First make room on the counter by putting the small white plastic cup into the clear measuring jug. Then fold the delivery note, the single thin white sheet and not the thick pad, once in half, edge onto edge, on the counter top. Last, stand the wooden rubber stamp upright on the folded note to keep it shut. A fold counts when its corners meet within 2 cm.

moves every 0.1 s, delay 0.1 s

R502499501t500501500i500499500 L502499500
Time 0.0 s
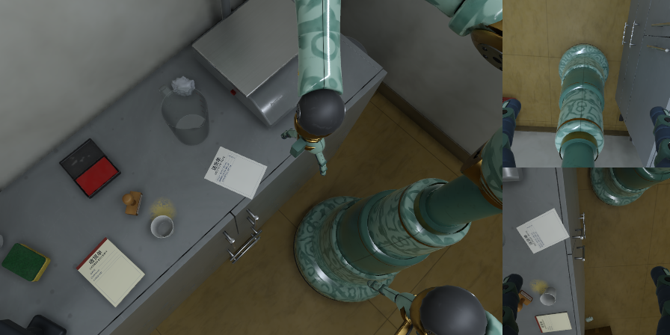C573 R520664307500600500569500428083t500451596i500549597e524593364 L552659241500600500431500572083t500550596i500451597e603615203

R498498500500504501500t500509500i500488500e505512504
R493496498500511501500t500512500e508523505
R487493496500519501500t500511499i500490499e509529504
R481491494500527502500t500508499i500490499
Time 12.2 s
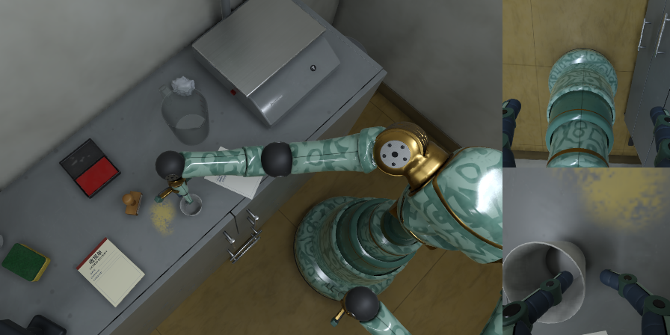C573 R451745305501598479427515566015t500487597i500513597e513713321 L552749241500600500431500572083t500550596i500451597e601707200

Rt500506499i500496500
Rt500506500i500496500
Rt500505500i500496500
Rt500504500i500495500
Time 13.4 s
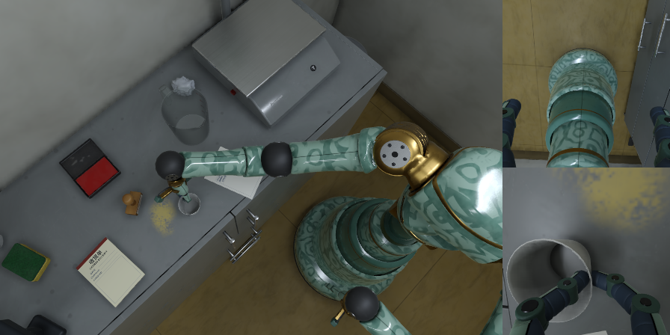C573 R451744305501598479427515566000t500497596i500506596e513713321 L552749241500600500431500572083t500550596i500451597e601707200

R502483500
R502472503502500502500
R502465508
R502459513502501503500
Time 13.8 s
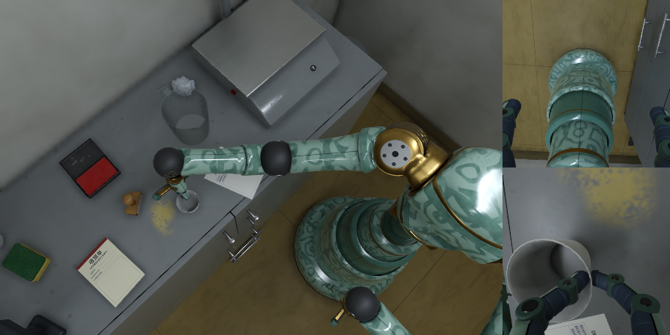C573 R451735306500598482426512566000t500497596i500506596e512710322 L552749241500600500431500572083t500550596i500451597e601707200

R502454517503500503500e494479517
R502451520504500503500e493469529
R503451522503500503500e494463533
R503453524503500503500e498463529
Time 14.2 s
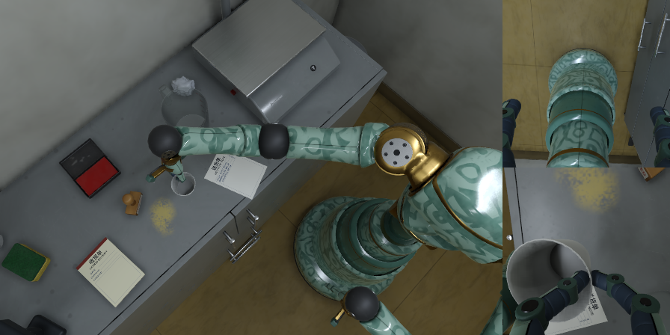C573 R451717313496599486426506567000t500497596i500506596e510703329 L552749241500600500431500572083t500550596i500451597e601707200

R503456528503500503500e500464524
R502465535503500503500e503468523
R502476544503500504500e507477524
R502487550504500504500e509486522
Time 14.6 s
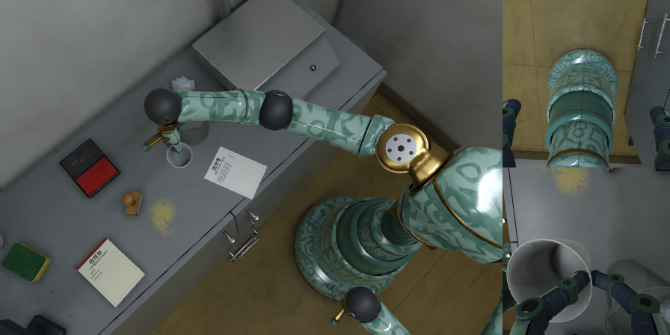C573 R451700329490599491426499567000t500497596i500506596e511686344 L552749241500600500431500572083t500550596i500451597e601707200

R502495551504500503500e509491518
R501499550503500503500e508492515
R501499549503500503500e507490513
R502499542503500503500e505493508
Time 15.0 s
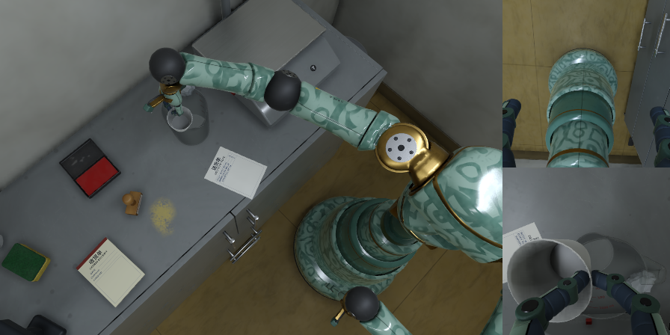C573 R450699351486599495426492567000t500497596i500506596e514682352 L552749241500600500431500572083t500550596i500451597e601707200

R503499530502500502500
R503500517
R502499507501500501500
R502499501
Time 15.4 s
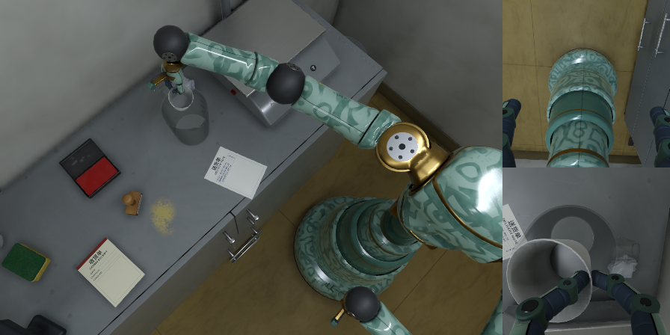C573 R450699360484599497426490567000t500497596i500506596e515681353 L552749241500600500431500572083t500550596i500451597e601707200

hold
hold
hold
R503507499496500499500
R503517499492500497500
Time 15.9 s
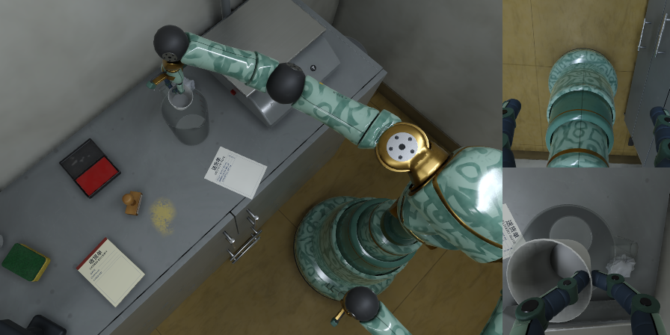C573 R450699360484599497426490567000t500497596i500506596e516681353 L552749241500600500431500572083t500550596i500451597e601707200

R502528499492500497500
R502536498495500499500
R503541499498500500500
R503543499
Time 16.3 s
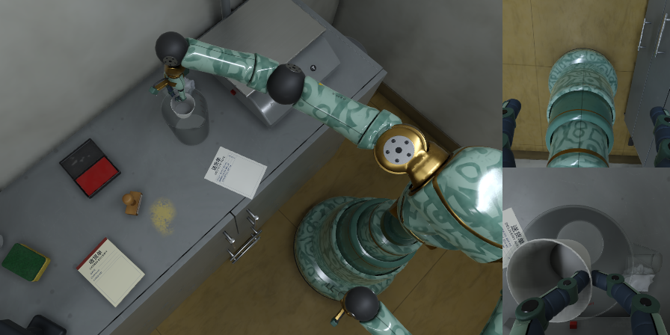C573 R450710359487598488426498567000t500497596i500506596e517683355 L552749241500600500431500572083t500550596i500451597e601707200

R503543499
R503540500
R504533500
R504527499499500500500
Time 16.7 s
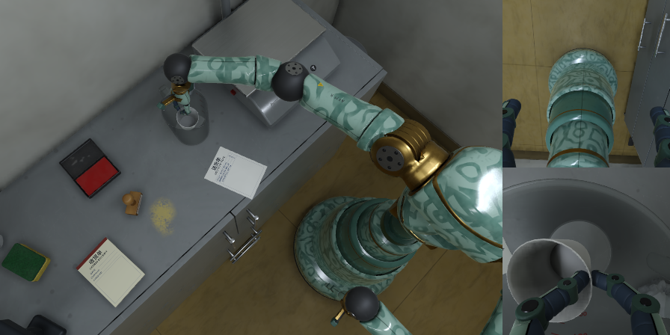C573 R450730359487598488426498567000t500497596i500506596e519688358 L552749241500600500431500572083t500550596i500451597e601707200

R504522499
R503518499
R504515499
R504512499500500501500
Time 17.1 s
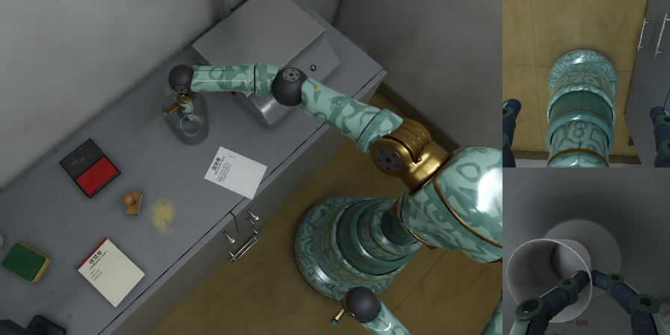C573 R450740359487598487426499567000t500497596i500506596e519692357 L552749241500600500431500572083t500550596i500451597e601707200

hold
R503501500
hold
hold
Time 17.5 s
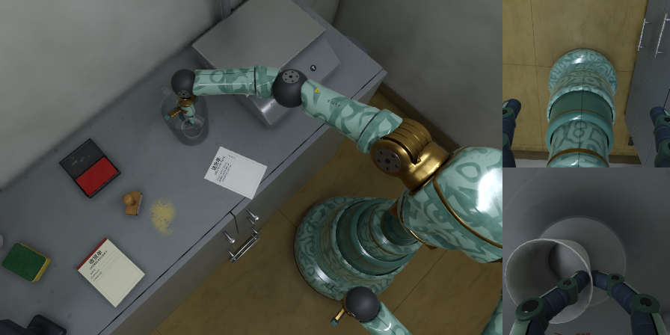C573 R451742359486598487426499567000t500497596i500506596e519692357 L552749241500600500431500572083t500550596i500451597e601707200

hold
hold
R503498499
hold
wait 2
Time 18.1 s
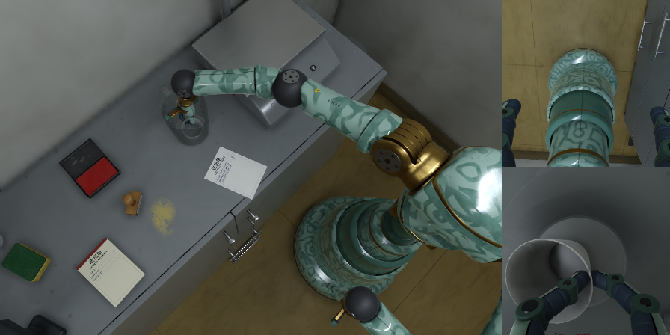C573 R451742358486598487426499567000t500497596i500506596e519692357 L552749241500600500431500572083t500550596i500451597e601707200

Rt500504498i500494497
Rt500499500i500499500
Rt500498500i500502500
Rt500496500i500504500
Rt500496500i500505500
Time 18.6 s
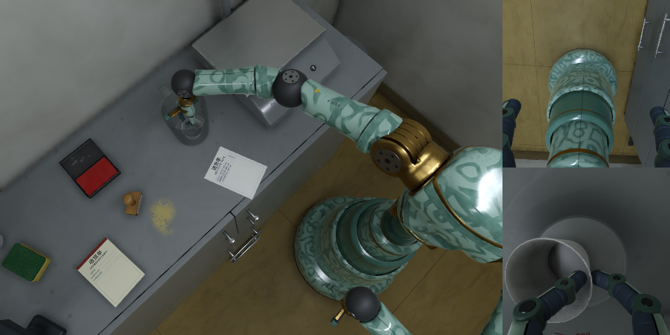C573 R451742359486598487426499567003t500494596i500508596e519692357 L552749241500600500431500572083t500550596i500451597e601707200

Rt500495500i500503500
Rt500496500i500501500
hold
hold
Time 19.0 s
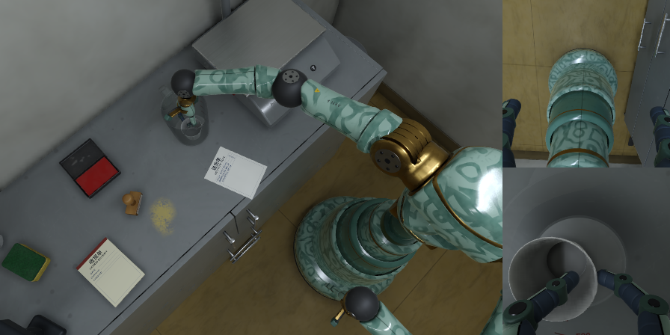C573 R451742359486598487426499567011t500489596i500511597e519692357 L552749241500600500431500572083t500550596i500451597e601707200

hold
R503493500
R504483499e501486505
R505474498
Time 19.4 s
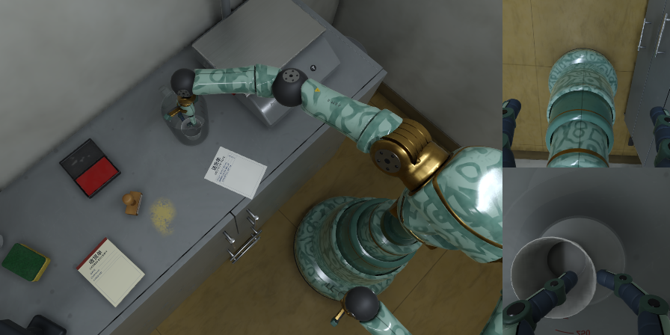C573 R451741358486598487426499567012t500489596i500511597e519692357 L552749241500600500431500572083t500550596i500451597e601707200

R505469498
R505461499
R505451499500500501500
R508448494501499501500
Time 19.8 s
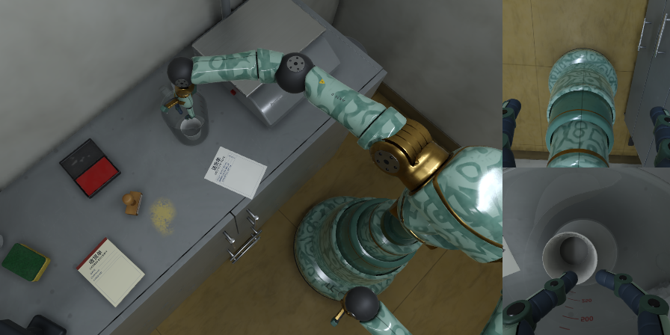C573 R451726358486598487426499567012t500489596i500511597e521681360 L552749241500600500431500572083t500550596i500451597e601707200

R515452487502497500500
R525464478503495498500
R534481469503494497500
R540494463504493497500
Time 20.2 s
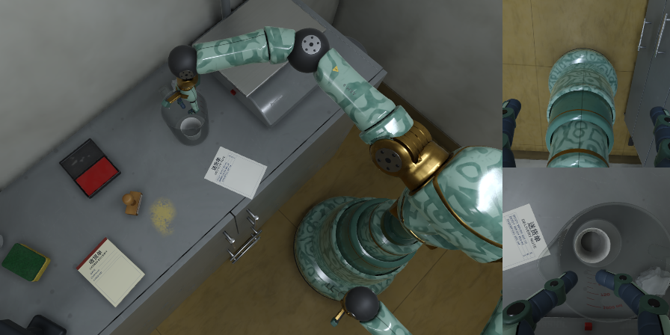C573 R460708349489599490422497563012t500489596i500511597e528662364 L553749241500600500431500572083t500550596i500451597e601707200

R542501460504492497500
R540510462504491497500
R535522465504490496500
R529535471504490496500
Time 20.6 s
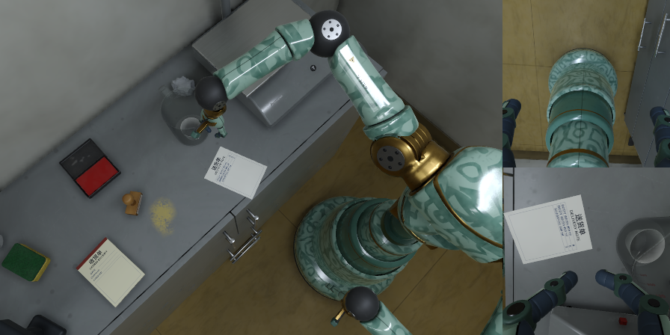C573 R476713334494600496415497552012t500489596i500511597e533655365 L553749241500600500431500572083t500550596i500451597e601707200

R522544479503491496500
R516549485502493497500
R511551490502495498500
R507545494502497499500
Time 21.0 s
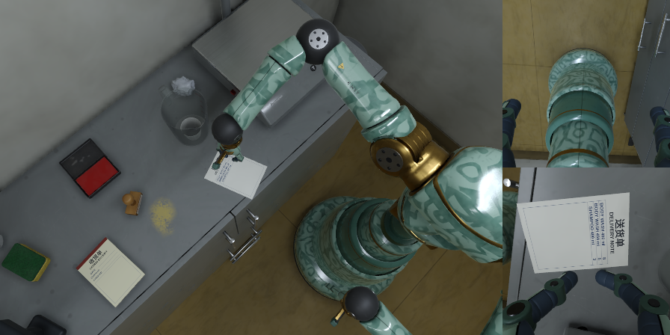C573 R483734327499600499410499543012t500489596i500511597e527663364 L552749241500600500431500572083t500550596i500451597e601707200

R503534498
R502520500
R502508500
hold
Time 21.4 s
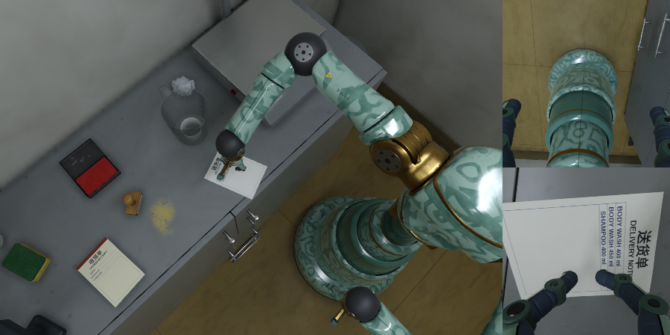C573 R484744326500600500409500542012t500489596i500511597e525668363 L552749241500600500431500572083t500550596i500451597e601707200

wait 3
R501499501
R500499501
hold
hold
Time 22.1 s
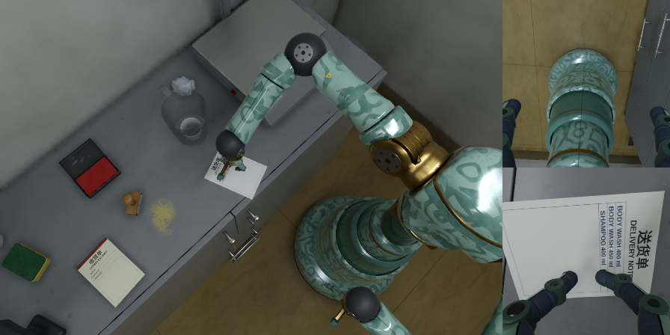C573 R484744326499600500409499542012t500489596i500511597e525669363 L552749241500600500431500572083t500550596i500451597e601707200

R501499500
hold
R501500500t500505500i500495500
R502508500
R502517501t500505500
R501519501t500505500i500495500
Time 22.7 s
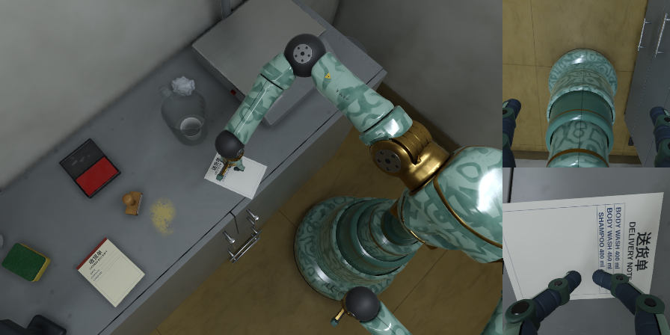C573 R484746326500600500409500542004t500493596i500508597e524671363 L552749241500600500431500572083t500550596i500451597e601707200

R501515500t500505500i500495500
R502512500i500495500
R503509500t500504498i500494497
R506505495t500506497i500492496
